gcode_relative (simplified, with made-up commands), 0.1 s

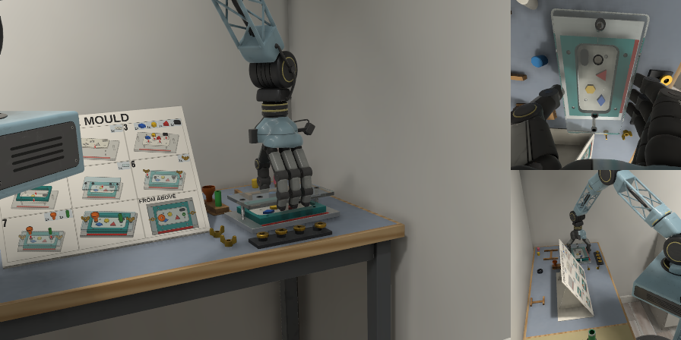R 799 -142 863, -1 0 -100, -65 -76 1, 114, tips 0 -69 177, 30 69 179, 0 69 178, -30 69 178. Camera -428 -617 1198, 90 39 -21, 39 -92 -5

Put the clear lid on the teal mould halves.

G91 G1 X-0.4 Y0.2 Z-3.9 A0.0 B0.0 C0.0 S98.9
